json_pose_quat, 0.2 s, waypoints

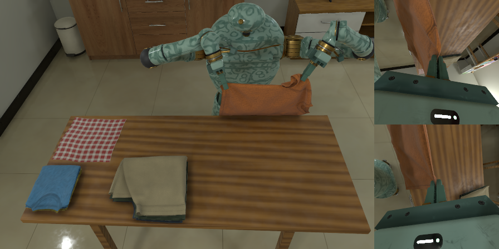R 495 -106 1017, 37 34 -86, 92 0 39, 2. L 500 208 1060, 29 -50 -81, 94 -2 35, 3. Base. Camera 1537 -152 1827, -70 -9 -70, -6 100 -7
{"right": {"position": [0.495, -0.106, 1.017], "rotation": [0.019, 0.658, 0.706, 0.262], "gripper": 0.002}, "left": {"position": [0.500, 0.208, 1.060], "rotation": [0.299, 0.710, 0.634, -0.060], "gripper": 0.003}, "base": [0.000, 0.000, 0.000]}

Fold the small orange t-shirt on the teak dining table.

{"right": {"position": [0.529, -0.107, 1.004], "rotation": [0.026, 0.656, 0.705, 0.269], "gripper": 0.000}, "left": {"position": [0.537, 0.207, 1.047], "rotation": [0.311, 0.709, 0.632, -0.047], "gripper": 0.001}}
